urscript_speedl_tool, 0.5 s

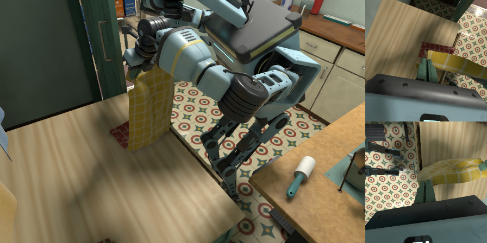R -21 421 850, 0 97 -25, -70 -18 -69, 2. L -151 447 718, -40 87 28, 72 11 69, 3. Base. Camera 974, 3 68 74, 100 -4 0

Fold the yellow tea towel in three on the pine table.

speedl(in_tool([-0.008, -0.001, 0.003, 0.00, 0.00, 0.00]), a=5) # right
rq_move(246) # right
speedl(in_tool([0.003, -0.001, 0.009, 0.00, 0.00, 0.00]), a=5) # left
rq_move(242) # left
set_base([0.000, 0.000, 0.000])
